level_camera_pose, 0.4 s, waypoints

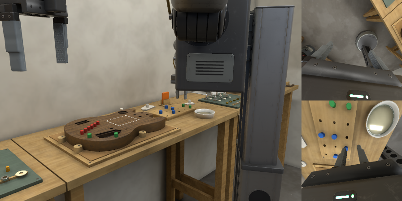R 165 331 1415, 0 100 0, 90 0 -43, 32. L -187 39 459, 0 100 0, 23 0 97, 110. Base. Camera 443, 0 24 97, 100 1 0
R541583604500600500590500457032 L453510365500600500523500597110 B500500500

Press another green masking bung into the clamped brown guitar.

R554587624500600500591500457032
